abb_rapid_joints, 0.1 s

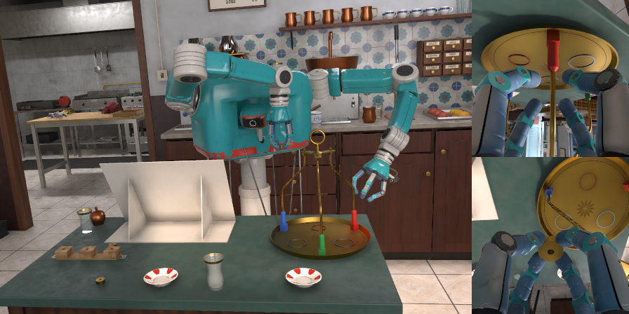R joints 106 35 -83 117 -75 77 -91, 310 -28 298, 0 0 -100, 98 22 0, 19, tips 0 -17 123, 17 0 123, 0 15 124, -15 0 123. L joints 74 69 -104 107 -53 27 67, 409 210 116, 3 -62 -78, 67 59 -44, 33, tips 0 25 122, 22 0 122, 0 -22 122, -22 0 122. Torso joints 486. Base. Camera 1558 -651 575, -91 34 -22, 36 93 -7
T_ROB_R: MoveAbsJ [106.5,34.6,-82.9,116.6,-74.6,76.7,-91.4], vmax, fine, tool0;
T_ROB_R: g_MoveTo 18.6;
T_ROB_R: Set_thumb [0.0,-16.7,123.3];
T_ROB_R: Set_index [17.0,0.0,123.0];
T_ROB_R: Set_middle [0.0,15.4,123.5];
T_ROB_R: Set_ring [-15.4,0.0,122.7];
T_ROB_L: MoveAbsJ [74.1,68.7,-103.7,107.1,-53.0,27.0,67.4], vmax, fine, tool0;
T_ROB_L: g_MoveTo 33.3;
T_ROB_L: Set_thumb [0.0,24.8,122.4];
T_ROB_L: Set_index [22.0,0.0,121.7];
T_ROB_L: Set_middle [0.0,-21.9,121.9];
T_ROB_L: Set_ring [-21.6,0.0,121.8];
Set_torso [486.3];
Set_base [0.0,0.0,0.0];

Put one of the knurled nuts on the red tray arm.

T_ROB_R: MoveAbsJ [109.4,30.9,-80.2,110.8,-70.9,79.4,-101.4], vmax, fine, tool0;
T_ROB_R: g_MoveTo 4.1;
T_ROB_R: Set_thumb [0.0,-3.9,117.3];
T_ROB_R: Set_index [0.3,-1.0,114.2];
T_ROB_R: Set_middle [1.0,-2.6,113.6];
T_ROB_R: Set_ring [-0.4,-1.0,114.7];
T_ROB_L: MoveAbsJ [72.1,66.2,-103.1,104.8,-52.9,26.3,65.5], vmax, fine, tool0;
T_ROB_L: g_MoveTo 42.3;
T_ROB_L: Set_thumb [0.0,27.7,123.5];
T_ROB_L: Set_index [28.2,0.0,123.2];
T_ROB_L: Set_middle [0.0,-28.0,123.4];
T_ROB_L: Set_ring [-27.3,0.0,123.3];
Set_torso [485.4];
Set_base [-0.3,0.0,0.0];
